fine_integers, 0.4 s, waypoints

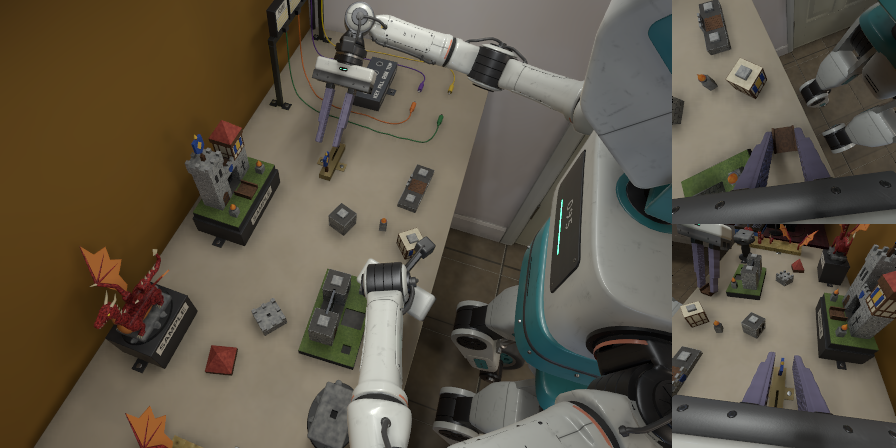R 591 -225 950, 4 72 -70, 100 -4 1, 29. L 338 47 863, -12 -40 -91, -96 29 1, 35. Base. Camera 349 447 1715, 17 -51 -84, -95 -31 0
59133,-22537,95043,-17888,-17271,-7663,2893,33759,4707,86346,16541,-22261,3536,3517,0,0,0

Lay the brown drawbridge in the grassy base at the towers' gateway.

59111,-22545,95058,-17888,-17271,-7663,2893,34257,5090,90881,17910,-21299,3906,41,0,0,0
